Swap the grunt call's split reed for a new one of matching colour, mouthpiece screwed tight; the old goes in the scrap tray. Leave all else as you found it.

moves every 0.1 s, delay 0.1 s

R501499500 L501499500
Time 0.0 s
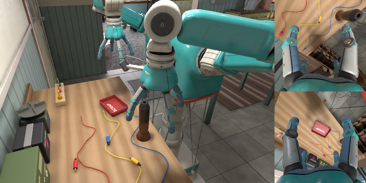C532 R479567437501600501537501407126t500427623i572500623m500572623r428500623e458525506 L513565341500600499463500593126t500573623i573500623m500427623r427500623e584526335

B495500505
B482500516
B467499532
L508496503 B456499542
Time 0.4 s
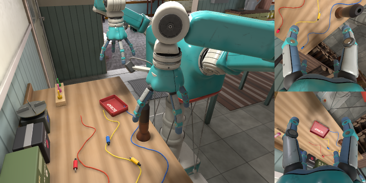C532 R483568437501600501540501408126t500427623i572500623m500572623r428500623e461525506 L520566341501600500461501592126t500573623i573500623m500427623r427500623e590526337

B453501546
R499499500 L500499500 B458502545
B470502541
B486502530
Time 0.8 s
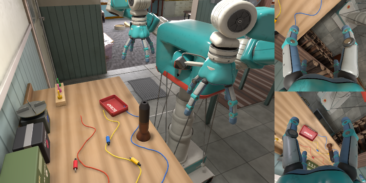C532 R505567439500600501548501412126t500427623i572500623m500572623r428500623e475525504 L551565347500600499452500588126t500573623i573500623m500427623r427500623e619526349

B496502523
L496500499 B499502524
B500502534
B500503545
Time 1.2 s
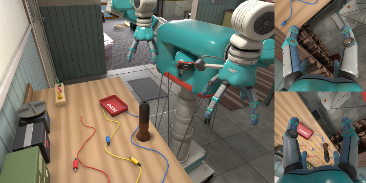C532 R509568434501600501555501416126t500427623i572500623m500572623r428500623e477525499 L562565346500600499446501584126t500573623i573500623m500427623r427500623e632526355

B500505553
L500499499 B500507563
L501499499 B501508572
R501499500 B501510574
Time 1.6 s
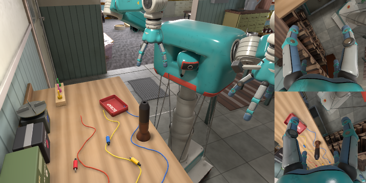C532 R518567425500600501568501427126t500427623i572500623m500572623r428500623e475525484 L585565346500600499432500574126t500573623i573500623m500427623r427500623e650526365

R501499500 B501512574
B502514573
B503516572
B503518563
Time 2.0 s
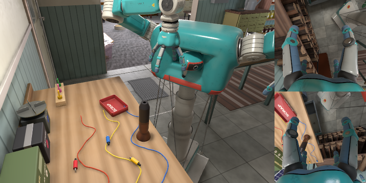C532 R532567414500600501583501444126t500427623i572500623m500572623r428500623e476525462 L615565352500600499418500557126t500573623i573500623m500427623r427500623e674526385

B503521550
B503522541
B503524530
B502525516
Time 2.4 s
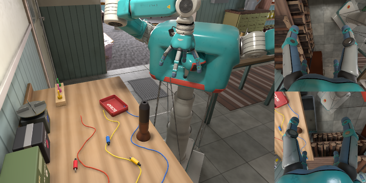C532 R542567407500600501590501457126t500427623i572500623m500572623r428500623e480525444 L633565359500600499410500543126t500573623i573500623m500427623r427500623e688526403

L499499500
L499498501
R500498502
hold
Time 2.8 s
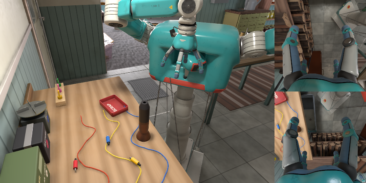C532 R543567406500600501591501458126t500427623i572500623m500572623r428500623e481525442 L634565359500600499409500542126t500573623i573500623m500427623r427500623e690526405

hold
hold
hold
R499499499500506500500t500506500i494500500m500494500r506500500 L493502501502499502500t500494500i494500500m500506500r506500500 B500500500
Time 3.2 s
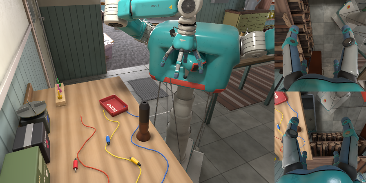C532 R543567406500600501591501458126t500427623i572500623m500572623r428500623e481525442 L634565359500600499409500542126t500573623i573500623m500427623r427500623e690526405

R496499497500514500500t500512500i488500500m500488500r512500500 L484505502505497505500t500488500i488500500m500512500r512500500
R494500495500523500500t500511500i489500500m500489500r511500500 L473510503508494508500t500488500i488500500m500512500r512500500
R491500493500532500500t500509499i490500499m500490499r510500499 L464514504511492511500t500491500i489500500m500511500r511500500
R488501491500538500500t500506500i490500500m500490500r510500500 L458516504513491513500t500494500i489500500m500511500r511500500
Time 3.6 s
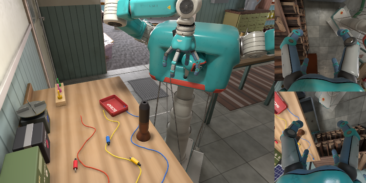C532 R541568404500600501578501437109t500439623i561500624m500561624r439500624e480524442 L626569360491599508407489536108t500561623i561500623m500439623r439500623e687526402

R486501489500541499500t500505500i489500500m500489500r511500500e495494506 L455517504513491515500t500495500i490500500m500510500r510500500
R484501488499542499500t500505500i488500500m500488500r512500500e495493506 L454518504513491515500t500495500i496500500m500504500r504500500
R483501487499542500500t500506500i489500500m500489500r511500500e496495505 L455518505514490514500t500494500i497500500m500503500r503500500
R482502485500542500500t500508500i490500500m500490500r510500500e497497503 L455518505514490514500t500500501i493500500m500507500r507500500
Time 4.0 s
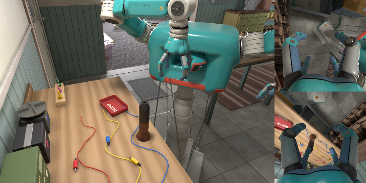C532 R535569399501600500528500404089t500446623i548500623m500548623r452500623e478522444 L605577362469592525409464519092t500554624i552500623m500448623r448500623e680526395

R481502484500542500500t500508500i495500500m500495500r505500500e498497503 L455519504514490515500t500487500i473500496m500527496r527500496
R481501484500542500500t500509500i496500500m500496500r504500500e498497503 L454518504513491515500t500497500i499500500m500501500r501500500
R482502485500542500500t500508500e499498502 L454518505513491515500t500499499i506500500m500494500r494500500
R482502485500542500500t500507499i484500497m500484497r516500497e499499502 L454518505514490515500t500504499
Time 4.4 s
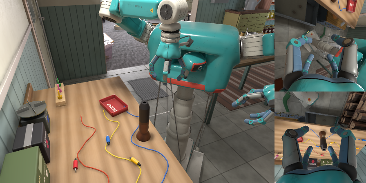C532 R527570392501600500466501406072t500456623i541500623m500541623r459500623e477521446 L585585364447576536417444498073t500547624i539500623m500461623r461500623e673531387

R481502485500542500500t500502500i499500500m500499500r501500500e500499501 L455519505514490514500
R482501485500542500500t500501500e501499500 L455519505513490514500
R482501485500542500500e503499499 L454519505513490515500
R482502486500542500500i503500500m500503500 L454519505513491515500
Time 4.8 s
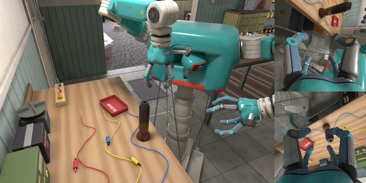C532 R519571385501600500417501444065t500460623i538500623m500538623r462500623e478520446 L564593366427555541433431474086t500550623i549500623m500451623r451500623e665540379

R482502486500542500500 L455519505514491514500
R484501487500542500500 L454519505514490514500
R486501489500542500500 L454519506513490514500
R490500492499539500500e505498499 L457518506512491514500e476551497
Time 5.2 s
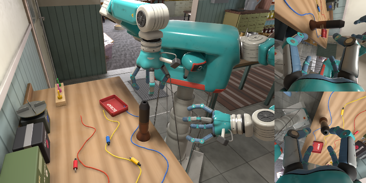C532 R511573379500600500400500503066t500460623i539500623m500539623r460500623e479521445 L544601367413529539454426451086t500550623i549500623m500451623r451500623e655558373

R492500494499536500500e505497499 L461516505511492513500
R494499495500527500500e505498499 L471511504509494509500
R496499497500518500500 L481506503506496506500
R499499499500509500500 L491502502
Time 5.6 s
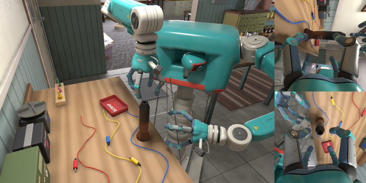C532 R508573376500600500412500547066t500460623i539500623m500539623r460500623e481520444 L529607369406509533471429436086t500550623i549500623m500451623r451500623e646578372

R500499501 L498500502501499501500
hold
hold
hold
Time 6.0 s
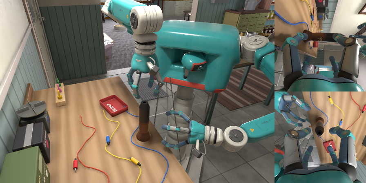C532 R507573376500600500415500552066t500460623i539500623m500539623r460500623e481520444 L527608369405507531473430434086t500550623i549500623m500451623r451500623e644581373

hold
R500498502 L500498501
R501497502 L500497502
hold
L501498501
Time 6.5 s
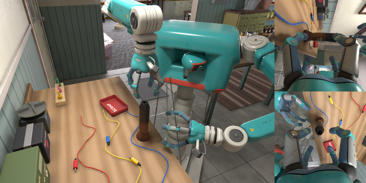C532 R507573376500600500414500552066t500460623i539500623m500539623r460500623e481520444 L527608369405507531473430434086t500550623i549500623m500451623r451500623e644581373

hold
hold
R500502501500503500500t500504499i495500499m500495499r505500499 L493501503t500495500i495500500m500505500r505500500
R500506502500507500500t500516496i477500494m500477494r523500493 L485504505499500500500t500485499i479500498m500521498r521500498
R500511502500511500500t500504499i494500499m500494499r507500499 L477506508t500493500i491500500m500509500r509500500
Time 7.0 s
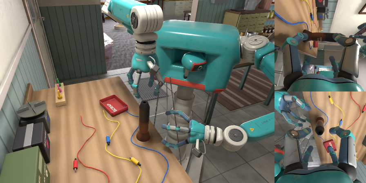C532 R508573376500600500415500553065t500461623i539500623m500539623r461500623e481520444 L526608369405507531473430434084t500549623i549500623m500451623r451500623e643581373

R501515502500514500500t500517495i476500492m500476492r524500492 L474506509t500502500i503500500m500497500r497500500
R501517503500515500500t500494502i509500503m500509503r491500503 L474505509
R501518502499515500500 L476503508
R501520502499511500500t500490503i515500504m500515504r485500504 L480501508
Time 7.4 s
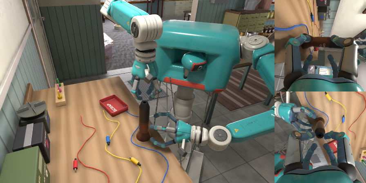C532 R508580377500600500427500568033t500474620i521500619m500521619r479500619e480522444 L516611372405507532473429435075t500545623i543500623m500457623r457500623e634585373

R501521502500506500500 L485499506
R500520501500503500500 L492499503
R501516500
R501508501
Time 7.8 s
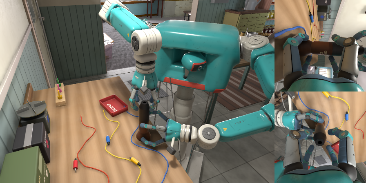C532 R508589377500600500435500576057t500465623i535500623m500535623r465500623e478524443 L509612375405507531473429435079t500546623i546500623m500454623r454500623e628586374

hold
hold
hold
L500498501t500495500i495500500m500505500r505500500
hold
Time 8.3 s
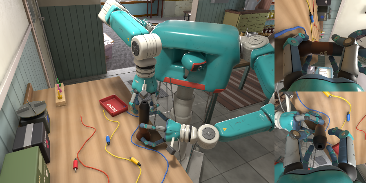C532 R508592377500600500435500576057t500464623i535500623m500535623r465500623e478525443 L509612375405507531473429435079t500546623i546500623m500454623r454500623e628586374

L500498502t500495500i495500500m500505500r505500500
Lt500492500i492500500m500508500r508500500
Lt500488500i488500500m500512500r512500500
L500499501t500488500i488500500m500512500r512500500
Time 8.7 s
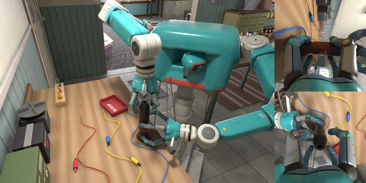C532 R508592377500600500435500576057t500464623i535500623m500535623r465500623e478525443 L509612375405507531473429435064t500538623i539500623m500461623r461500623e628586374

Lt500488500i488500500m500512500r512500500
L500499501t500501500i488500500m500512500r499500500
Lm500504500r499500499
Lt500493498i495500498m500505498r508500498
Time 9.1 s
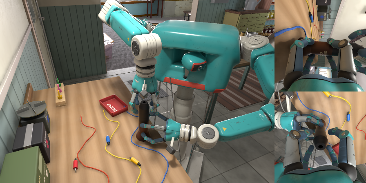C532 R508592377500600500435500576057t500464623i535500623m500535623r465500623e478525443 L509612375405507531473429435050t500533624i530500624m500470625r465500624e628586374

Li495500497m500506497
Lr509500498
Lt500495499m500506498
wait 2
R500500501t500503499i495500499m500495499r505500499 Lt500485495i481500493m500519493r520500494
R500502501t500515496i479500494m500479494r521500494 Lt500473488i465500481m500535481r537500482
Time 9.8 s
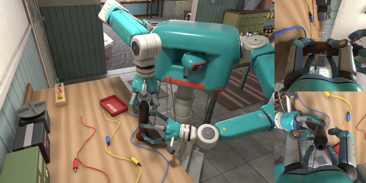C532 R508592377500600500435500576057t500465623i535500623m500535623r465500623e478525443 L509612375405507531473429435048t500532624i530500623m500470624r466500623e627587374

R499503501t500505499i492500498m500492498r508500498 Lt500463478i454500465m500546465r549500466
R499503500t500516495i478500492m500478492r522500492e502500499 Lt500463477i454500464m500547463r549500464
R500502500t500493502i509500503m500510503r490500503
R500502500i512500504m500513504r488500504 Lt500465478r548499465
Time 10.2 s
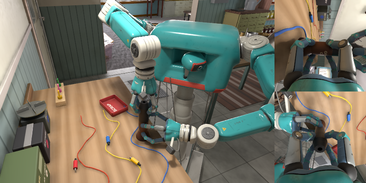C532 R507593377500600500435500576033t500475620i523500620m500522620r477500620e478526442 L509612375405507531473430434044t500529623i528500623m500472623r468500623e627587374

R500502501501500500500t500490503i514500504m500515504r486500504 Li454499464m501546464r548499465
Rt500512497i482500494m500482494r518500494
Rt500529487i459500478m500459478r541500478
Rt500505500i493500500m500494500r507500500
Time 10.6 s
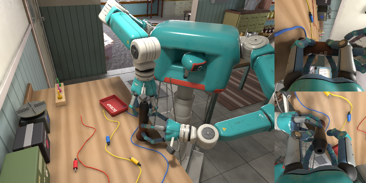C532 R507594377500600501435499576037t500474622i525500622m500525622r475500622e478526442 L509612375405507531473429434044t500529622i528500623m500472623r468500623e628587374

Rt500502500i496500499m500498500r504500499 Li455499465m501546464r548499465
Rt500516493i478500489m500479490r524500488 Li455499464m501546464r548499465
Rt500529482i462500471m500463472r540500470 Li455499464m501546464r548499465
Rt500532478i459500465m500460466r542500464 Li455499464m501546464r548499465
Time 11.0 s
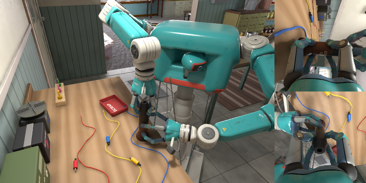C532 R507594377500600501435500576032t500476622i522500621m500521621r477500622e478526442 L509612375405507531473429434044t500529622i528500623m500472623r468500623e628587374

Ri460500467m500461468r542500465 Li455498465m501546464r548498465
Rt500531479i461500468m500462469 Li455498464m501546464r548498465
Ri462500469 Li455498464m501546464r548498465
Rt500527484i466500476m500467477r538500473 Li455498465m501546464r548498465
R500498501499498500500t500522488i472499482m499473483r533499479 Li455498464m502546464r548498465
R500498501499496500500t500524486i470499480m499471481r535499477 Li455498464m502546464r548498465
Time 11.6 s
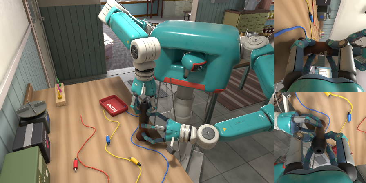C532 R507594377500600500435500576030t500476621i520500621m500520620r477500622e478526442 L509612375405506531473429435044t500529622i528500623m500472623r468500623e628587374

R501498500500492500500i469499480m499470481r535499477 Li455498464m502546464r548498465
R501498500500487501500t500527483i466499475m499467476r538499472 Li455498466m502546464r548498465
R501498500500480501500t500530481i463499471m499464472r541499467 Li455498466m502546464r548498465
R501498501500473500500t500531479i461499468m499462469r542499465 Li455498465m502546464r548498465
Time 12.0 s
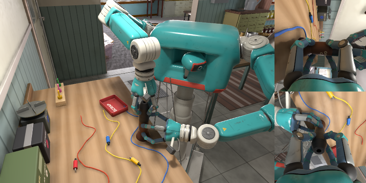C532 R507594377500600500425500566030t500476621i520500621m500520621r477500622e478527442 L509612375405507531474429434044t500529622i528500623m500472623r468500623e628587374

R501498500500463500500i462499469m499462470r542499465 Li455498466m502546464r548498465
R501498500500454500500i462499469m499462470r542499465e497506499 Li455497465m502546464r548498465
R501498500500448501500 Li455497466m502546464r548497465
R502498500499446501500 Li455497466m502546464r548497465
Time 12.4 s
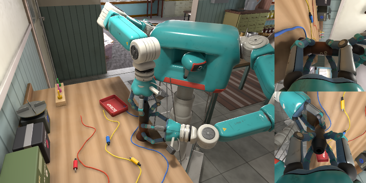C532 R507594376500600501401500514030t500476621i520500621m500520620r477500621e476530441 L509612375405507531474429434044t500529622i528500623m500472623r468500623e628587374

R502498500499446500500 Li455497466m502546464r548497465
R502498501500446500500i462499469m499463470r542499465e498506499 Li455497466m502546464r547497466
R502498501500446501500i462499469m499463470r542499465 Li455497466m502546464r547497465
R502498501500446501500i462499469m499463470r542499465 Li455497466m502546464r547497465
